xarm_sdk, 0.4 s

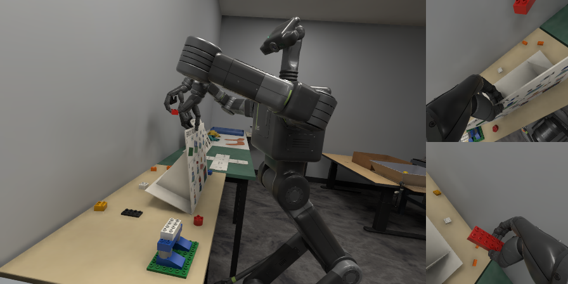R 436 -369 350, -1 0 -100, 99 13 -1, 25, tips 16 26 124, 25 66 126, 8 67 125, -10 43 56, -22 42 51. L 330 -111 290, -34 7 -94, -92 20 34, 0, tips 15 -37 124, 23 -50 125, 6 -50 123, -10 -43 56, -22 -42 51. Base. Camera 341 780 390, -11 -98 -16, -99 9 10
right.set_servo_cartesian([436.2, -369.4, 350.2, -179.7, -0.2, 97.5])
right.set_gripper_position(223)
right.move_thumb(15.9, 26.4, 124.3)
right.move_index(25.3, 66.1, 125.6)
right.move_middle(8.1, 66.9, 125.2)
right.move_ring(-10.1, 43.3, 55.9)
right.move_little(-22.1, 41.5, 50.5)
left.set_servo_cartesian([329.9, -111.2, 290.5, 159.8, 0.0, -102.0])
left.set_gripper_position(0)
left.move_thumb(15.0, -36.5, 123.8)
left.move_index(23.4, -49.6, 124.9)
left.move_middle(6.2, -49.7, 123.2)
left.move_ring(-10.1, -43.2, 55.9)
left.move_little(-21.9, -41.9, 51.1)
base.move(0.0, 0.0, 0.0)

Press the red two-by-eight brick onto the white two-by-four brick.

right.set_servo_cartesian([436.7, -369.2, 350.1, -179.7, -0.2, 97.6])
right.set_gripper_position(93)
right.move_thumb(20.9, 64.7, 108.1)
right.move_index(21.3, 44.5, 117.7)
right.move_middle(5.5, 47.9, 117.2)
right.move_ring(-10.4, 42.6, 56.1)
right.move_little(-21.6, 41.5, 50.9)
left.set_servo_cartesian([387.6, -124.1, 274.4, 147.6, -0.1, -102.3])
left.move_thumb(14.9, -53.7, 117.8)
left.move_index(21.3, -42.0, 121.7)
left.move_middle(5.4, -44.4, 120.6)
left.move_ring(-10.3, -43.5, 55.6)
left.move_little(-21.5, -41.9, 51.1)
